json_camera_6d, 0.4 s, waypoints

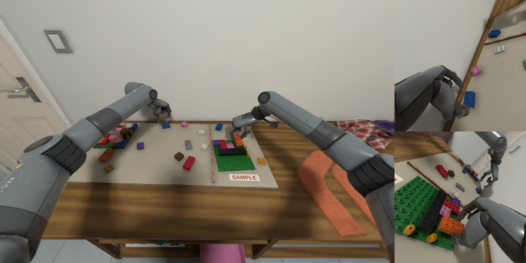R 200 23 689, -1 70 71, -99 -12 10, 15, tips 17 24 124, 25 67 125, 6 45 63, -13 42 57. L -190 -77 773, -5 72 69, -62 52 -59, 26, tips 16 -17 124, 26 -76 124, 6 -44 75, -13 -40 66. Base. Head 3 38. Camera 506, 0 -79 -61
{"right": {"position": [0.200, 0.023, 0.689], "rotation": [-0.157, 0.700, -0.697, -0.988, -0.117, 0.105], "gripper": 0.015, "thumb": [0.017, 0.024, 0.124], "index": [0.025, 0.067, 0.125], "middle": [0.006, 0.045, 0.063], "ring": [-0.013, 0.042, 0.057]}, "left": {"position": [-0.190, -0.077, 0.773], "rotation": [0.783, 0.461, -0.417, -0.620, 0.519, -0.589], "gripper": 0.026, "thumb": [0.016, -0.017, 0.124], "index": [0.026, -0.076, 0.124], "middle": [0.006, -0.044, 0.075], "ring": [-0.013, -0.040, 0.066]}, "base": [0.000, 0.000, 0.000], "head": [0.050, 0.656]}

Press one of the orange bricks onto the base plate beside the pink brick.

{"right": {"position": [0.197, 0.028, 0.689], "rotation": [-0.170, 0.694, -0.700, -0.985, -0.121, 0.119], "gripper": 0.000, "thumb": [0.018, 0.032, 0.122], "index": [0.024, 0.059, 0.123], "middle": [0.006, 0.045, 0.063], "ring": [-0.013, 0.042, 0.057]}, "left": {"position": [-0.109, -0.085, 0.801], "rotation": [0.769, 0.589, -0.248, -0.618, 0.587, -0.522], "gripper": 0.026, "thumb": [0.016, -0.017, 0.124], "index": [0.026, -0.076, 0.124], "middle": [0.006, -0.044, 0.075], "ring": [-0.013, -0.040, 0.066]}, "base": [0.000, 0.000, 0.000], "head": [0.049, 0.656]}
